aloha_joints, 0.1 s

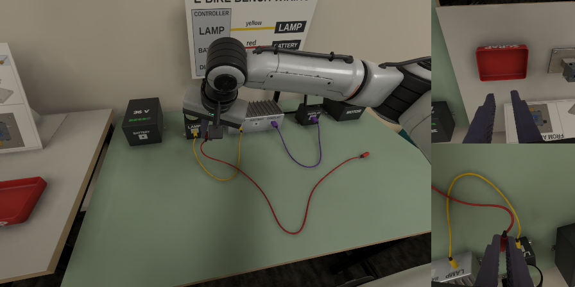R joints 90 34 -83 108 68 -88 100, 532 -109 110, 44 3 -90, 41 88 23, 11. L joints 123 80 -89 112 95 -98 33, 439 401 257, 42 0 -91, -1 100 0, 26. Torso joints 319. Base. Head -16 44. Camera 149 -22 452, 69 -20 -69, -28 -96 0
[2.146, 1.395, -1.552, 1.953, 1.654, -1.711, 0.570, 0.20, 1.574, 0.592, -1.447, 1.881, 1.189, -1.529, 1.754, 0.08, 0.319, 0.000, 0.000, 0.000, -0.279, 0.767]

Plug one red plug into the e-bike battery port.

[2.148, 1.393, -1.550, 1.949, 1.656, -1.713, 0.567, 0.20, 1.563, 0.467, -1.462, 1.773, 1.174, -1.427, 1.665, 0.00, 0.317, 0.000, 0.000, 0.000, -0.281, 0.766]
